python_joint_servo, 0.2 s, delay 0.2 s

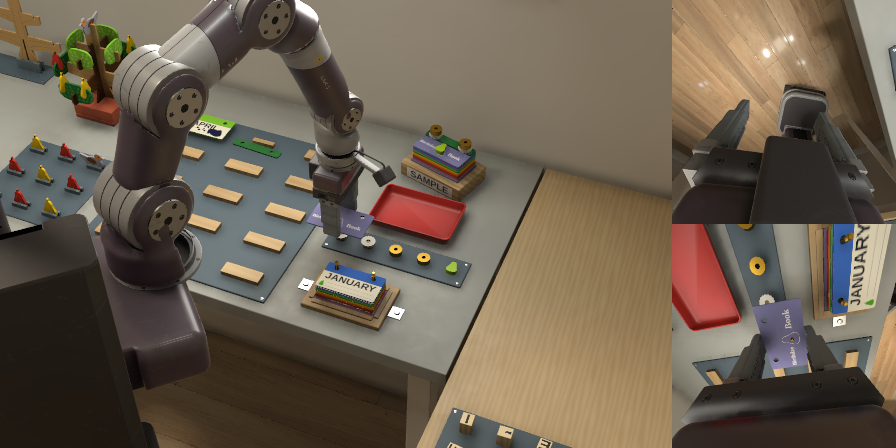R joints 68 20 38 99 2 22 -115, 196 -511 73, 2 -1 -100, -70 71 -2, 55. L joints 7 34 14 103 0 30 -7, 451 236 100, 0 0 -100, 0 -100 0, 94. Torso joints 731. Base. Camera -987 -96 1235, 69 -24 -69, -35 -94 -3
right.servo_j([1.184, 0.346, 0.671, 1.722, 0.042, 0.388, -2.004])
right.gripper.move(0.055)
left.servo_j([0.121, 0.592, 0.238, 1.795, -0.001, 0.517, -0.120])
left.gripper.move(0.094)
torso.move(0.731)
base.move(0.000, 0.000, 0.000)

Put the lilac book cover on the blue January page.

right.servo_j([1.430, 0.236, 0.736, 1.870, -0.005, 0.291, -2.215])
right.gripper.move(0.050)
left.servo_j([0.121, 0.593, 0.238, 1.794, -0.002, 0.517, -0.120])
